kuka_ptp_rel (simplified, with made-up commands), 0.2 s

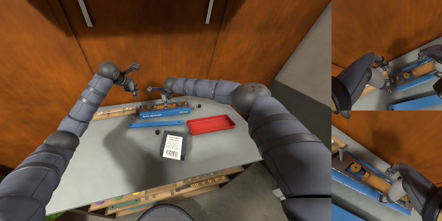R joints 94 8 -108 62 71 -52 57, 699 5 82, -1 0 -100, 99 16 -1, 71, tips 15 4 124, 24 90 125, 6 90 125, -10 41 66, -21 39 60. L joints 60 27 -34 88 39 -88 49, 671 172 179, 5 -29 -96, -98 -20 1, 30, tips 15 -24 125, 24 -69 126, 6 -69 125, -10 -40 66, -21 -39 60. Torso joints 630. Base. Head 0 43. Camera 133 0 547, 73 0 -68, 0 -100 0

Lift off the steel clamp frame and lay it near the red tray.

R: PTP_REL {A1 -0.95, A2 -0.09, A3 -0.33, A4 -0.24, A5 -0.89, A6 0.74, A7 0.54}
R: GRIP(71.0)
L: PTP_REL {A1 0.14, A2 -0.02, A3 0.01, A4 0.07, A5 0.03, A6 -0.18, A7 0.05}
SET_torso({t1 -1.2})
